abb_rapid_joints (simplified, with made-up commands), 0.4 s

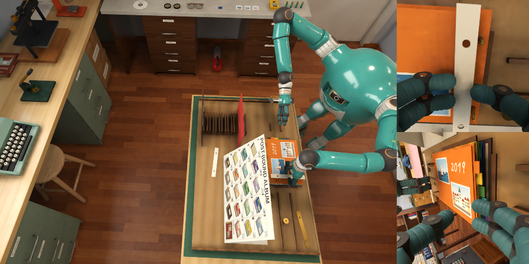R joints 152 65 -133 131 -19 -18 -48, 495 6 905, 42 75 -51, -28 -43 -86, 19, tips 0 -19 145, 12 18 146, -12 18 147. L joints 122 63 -87 72 -77 87 95, 632 253 868, 1 0 -100, 49 87 0, 14, tips 0 16 130, 12 -15 130, -12 -15 130. Torso joints 347. Base. Camera 1189 388 2002, -21 -43 -88, -89 45 0
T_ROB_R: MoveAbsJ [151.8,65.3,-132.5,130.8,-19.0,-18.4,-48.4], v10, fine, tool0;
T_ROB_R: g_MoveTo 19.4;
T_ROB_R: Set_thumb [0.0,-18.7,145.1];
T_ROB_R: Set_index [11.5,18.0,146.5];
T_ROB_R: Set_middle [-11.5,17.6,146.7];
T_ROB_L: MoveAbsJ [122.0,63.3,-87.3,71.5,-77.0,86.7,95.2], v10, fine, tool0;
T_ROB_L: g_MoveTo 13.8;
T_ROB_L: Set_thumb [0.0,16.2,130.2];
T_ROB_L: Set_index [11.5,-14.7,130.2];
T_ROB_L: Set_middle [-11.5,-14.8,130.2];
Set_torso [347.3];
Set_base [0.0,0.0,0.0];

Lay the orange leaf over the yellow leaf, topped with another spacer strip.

T_ROB_R: g_MoveTo 19.3;
T_ROB_R: Set_thumb [0.0,-18.4,145.1];
T_ROB_R: Set_index [11.5,17.9,146.5];
T_ROB_R: Set_middle [-11.5,17.1,146.8];
T_ROB_L: MoveAbsJ [121.2,63.1,-87.3,68.5,-77.1,86.6,92.6], v50, fine, tool0;
T_ROB_L: g_MoveTo 0.0;
T_ROB_L: Set_thumb [0.0,11.9,127.7];
T_ROB_L: Set_index [11.5,-11.0,128.4];
T_ROB_L: Set_middle [-11.5,-13.0,129.5];
